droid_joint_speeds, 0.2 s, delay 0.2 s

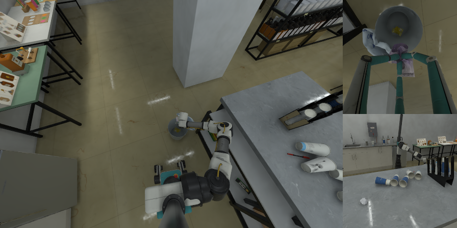R joints 71 39 -105 93 50 -55 19, 636 -186 546, 24 1 -97, 60 78 16, 6, tips 0 -8 198, 9 5 199, -10 4 198. Torso joints 261. Base. Head -9 63. Camera 143 -17 1765, 44 -6 -89, -15 -99 0

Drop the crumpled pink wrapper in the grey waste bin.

[-0.41, -0.42, -0.04, -0.91, -0.32, 0.56, 0.10, 1.00, 0.000, 0.000, 0.000, 0.000, 0.000, 0.000, 0.000, 0.000, 0.000, 0.000, 0.000, 0.000, 0.00, 0.00, 0.00]
